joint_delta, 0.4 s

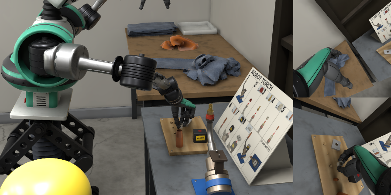R joints 93 28 -115 97 54 -34 48, 493 21 61, 0 0 -100, 72 70 0, 12, tips 15 33 125, 24 61 125, 6 60 125, -10 40 61, -21 40 55. L joints 66 74 -12 107 79 -105 20, 434 401 463, 0 0 -100, -100 0 0, 96, tips 15 12 123, 21 -106 124, 4 -106 125, -13 -107 122, -28 -104 102. Torso joints 268. Base. Camera 243 -1446 777, 7 92 -38, 100 -9 -2

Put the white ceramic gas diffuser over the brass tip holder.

R630581501562748496267488t501509498i499495498m499495498r500501496l500501497 L504499499500499497501500 T499 B500500500
